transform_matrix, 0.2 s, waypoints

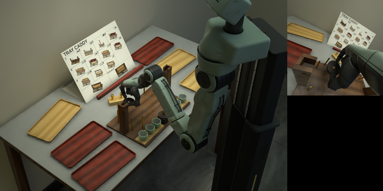R 275 -431 129, 12 3 -99, 31 -95 0, 30, tips 21 23 132, 21 90 133, 8 54 76, -13 52 68. Base. Camera 760 1074 1524, -26 -71 -65, -94 35 0
matrix: 0.944 0.309 0.118 0.275 0.307 -0.951 0.034 -0.431 0.122 0.004 -0.992 0.129; gripper: 0.030; thumb: 0.021 0.023 0.132; index: 0.021 0.090 0.133; middle: 0.008 0.054 0.076; ring: -0.013 0.052 0.068
base: 0.000 0.000 0.000

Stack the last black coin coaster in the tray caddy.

matrix: 0.936 0.333 0.111 0.222 0.330 -0.943 0.048 -0.406 0.121 -0.008 -0.993 0.119; gripper: 0.015; thumb: 0.022 0.028 0.130; index: 0.022 0.086 0.132; ring: -0.013 0.051 0.068
